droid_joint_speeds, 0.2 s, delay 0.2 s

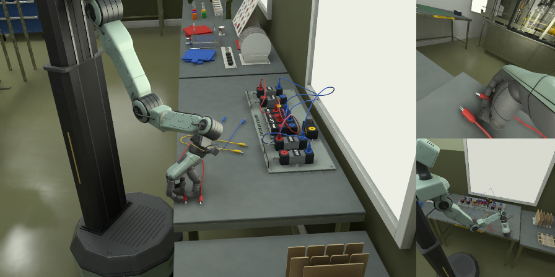R joints 19 25 77 -42 -104 117, 561 -329 -3, 21 -25 -95, -76 -65 0, 0, tips 23 41 128, 25 67 130, 8 52 86, -13 49 76. Torso joints 635. Base. Camera 1142 -1300 906, -38 77 -51, 91 42 -4

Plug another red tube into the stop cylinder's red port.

[-0.05, -0.07, 0.30, -0.05, -0.19, -0.12, 1.00, -0.004, -0.013, 0.007, -0.002, 0.014, 0.004, 0.000, 0.000, -0.010, 0.000, 0.003, -0.009, 0.000, 0.000, 0.000, 0.00]
